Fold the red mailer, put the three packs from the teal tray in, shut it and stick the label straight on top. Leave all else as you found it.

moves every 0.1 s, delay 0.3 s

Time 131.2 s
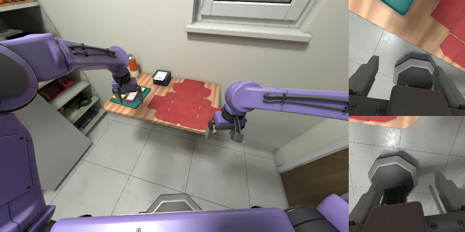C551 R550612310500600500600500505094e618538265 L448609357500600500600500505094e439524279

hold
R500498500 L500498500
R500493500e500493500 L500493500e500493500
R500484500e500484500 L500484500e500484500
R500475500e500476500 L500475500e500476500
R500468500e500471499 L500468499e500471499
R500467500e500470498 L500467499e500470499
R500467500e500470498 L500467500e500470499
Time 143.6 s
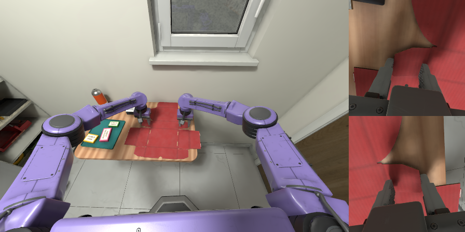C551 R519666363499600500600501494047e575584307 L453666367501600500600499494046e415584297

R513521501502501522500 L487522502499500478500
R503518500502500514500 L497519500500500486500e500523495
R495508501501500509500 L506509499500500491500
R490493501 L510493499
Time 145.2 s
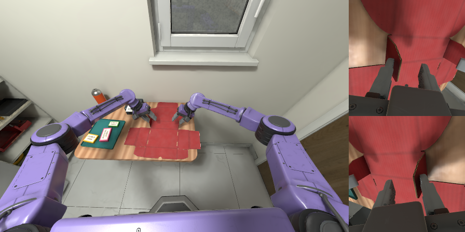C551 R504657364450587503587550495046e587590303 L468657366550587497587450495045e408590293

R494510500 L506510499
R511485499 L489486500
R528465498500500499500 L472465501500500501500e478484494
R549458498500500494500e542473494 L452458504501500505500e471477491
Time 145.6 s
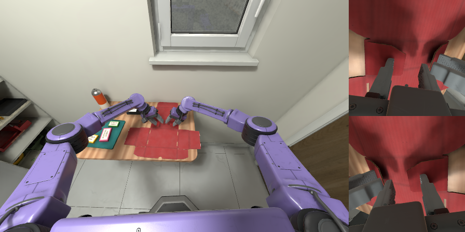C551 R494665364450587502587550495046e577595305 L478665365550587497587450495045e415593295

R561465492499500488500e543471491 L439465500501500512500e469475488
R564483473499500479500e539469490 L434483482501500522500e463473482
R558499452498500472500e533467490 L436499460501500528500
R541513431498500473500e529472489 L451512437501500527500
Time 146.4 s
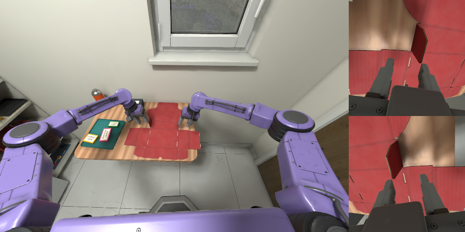C551 R517655356470595502595530495046e596581301 L454655359529596499596471494045e397581287

R498518436499500494500e502500499 L497519435499500505500
R498512458 L499512458
L500506478499500502500
R500503492499500499500 L500503492
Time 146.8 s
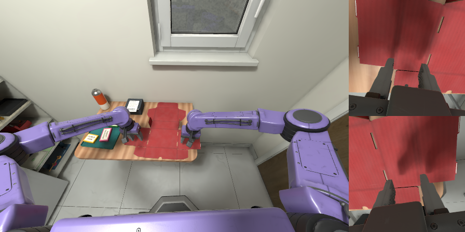C551 R520663327488599502599512495046e600578299 L448663331512599500599488495045e385579275

hold
hold
L500500499
R499502499 L501503499
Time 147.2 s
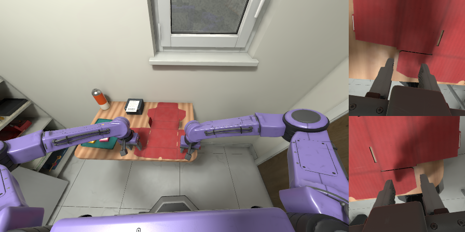C551 R520666316491600501599509494046e600578299 L447666320509600500599491495045e382580271

R498508499500500501500 L502508499500501499500
R496514498500500502500 L503514499500501498500
R496517498 L503517498
R494515499 L504515498
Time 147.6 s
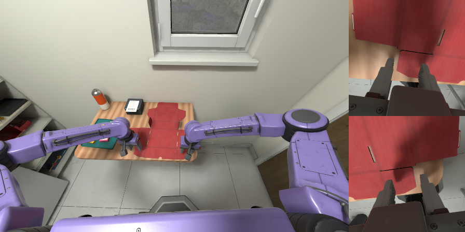C551 R520666316491600501599509494046e600578299 L447666320509600500599491495045e382580271

R491509500500500499500 L508510498500500501500
R490502500499500493500 L509503499500500507500
R491496501499500485500e462492517 L508497499500500515500
R493489501499500485500e468488514 L506490500501500515500
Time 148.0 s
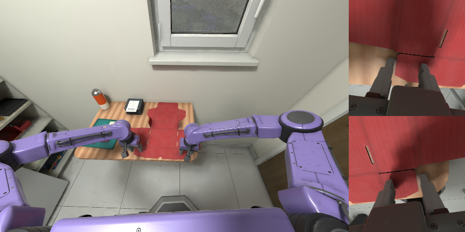C551 R519671315490599501599510494046e599581299 L448671319510599500599490494045e383581272

R492481501500500495500 L508482500501500505500
R490476500501500510500 L511477499499500490500
R488474500501500524500 L514474498498500476500
R494479500502500534500e563516466 L507479498497500466500e468510456
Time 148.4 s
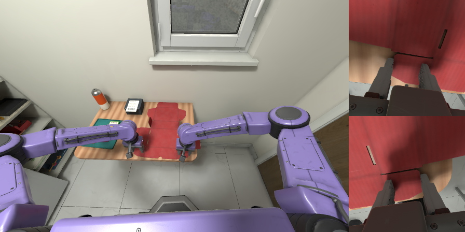C551 R517670315502600500600498494048e590578303 L450670319498600500600502494046e387580277

R507490499502500539500 L494490499497500461500
R516505499502500535500 L486505500498500464500
R516518499502500527500 L485519501499500473500
R508521500502501518500 L492521502500499483500
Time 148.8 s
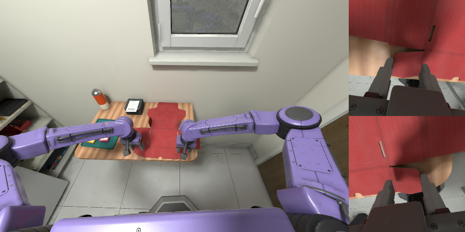C551 R515663316487599500599513495048e598578300 L451663320513599499599487494046e383579272

R498515501502501511500 L501515501500499489500
R492501501501501507500 L508501501500500493500
R489487501 L511487500
R487479501 L514479499
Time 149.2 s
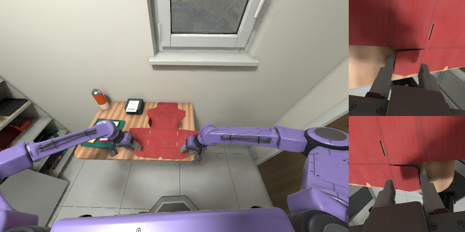C551 R519666315456590502590544495046e616586287 L448666319544590497589456495045e376584261

R483475501e494494507 L517475498500500499500
R477477501 L523478497
R474482501 L526482498
R468486502 L531486498e507501513
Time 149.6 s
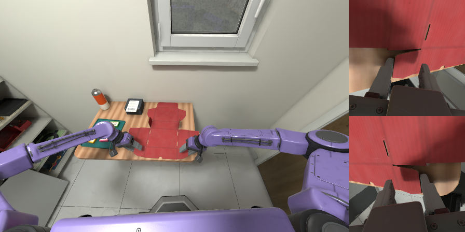C551 R517665316451587503587549495047e616586286 L450665320549587497587451495046e376584260

R463491503 L537490498e510502518
R458498503 L542498497
R457508503 L544508497
R461518502e465515520 L539519497
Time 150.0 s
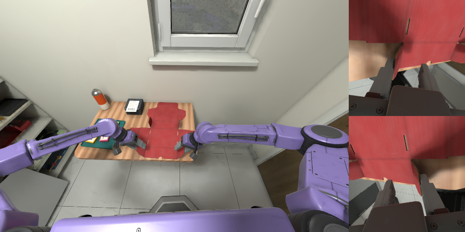C551 R510659316451587503587549495046e612585290 L456659319550587497587450495045e377582263

R468527502 L531527498
R478526501 L521526499
R488518501 L512518499
R503498500 L498499500
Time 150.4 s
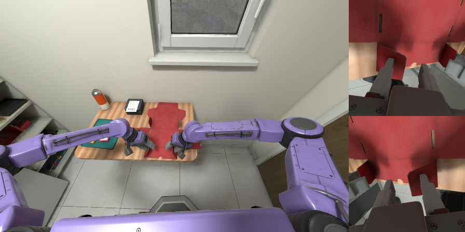C551 R496660317451587503587549495046e601586298 L471660318550587497587450495045e382584271

R520473499 L481474501
R539460498500500498500e538475482 L461461503500500503500
R555460496499499492500e543471477 L445460503501500508500
R565474502499499484500e534470480 L436473511501500516500
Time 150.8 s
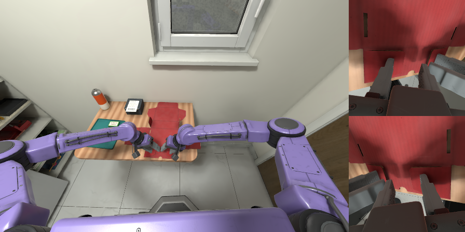C551 R491666317451587503587549495046e596590300 L476666318550587497587450495044e385586275

R569491517498499476500e516473490 L434490526501500524500e497485497
R568507532498500473500e503480498 L436506542501500527500e510491515
R566519543497500475500e497490502 L439519552501500525500e515497523
R564526547498500479500e497498503 L442526555501500521500e519503527
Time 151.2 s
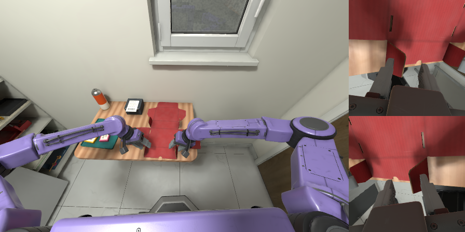C551 R503655317454589503589546495046e607582294 L464656319546589497589454495045e379580266

R563530546498500484500e498505501 L444530554501500516500e514503518
R552526538499500488500e499507501 L454526544501500512500e517509521
R534518525 L470518529e511507513
hold
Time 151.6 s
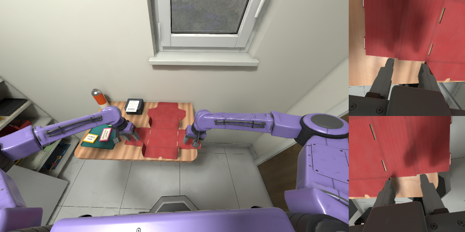C551 R526658328481598501598519494046e608577293 L442658333519598499598481494045e382578271

hold
hold
hold
R501506501501500501500 L501505502500500499500
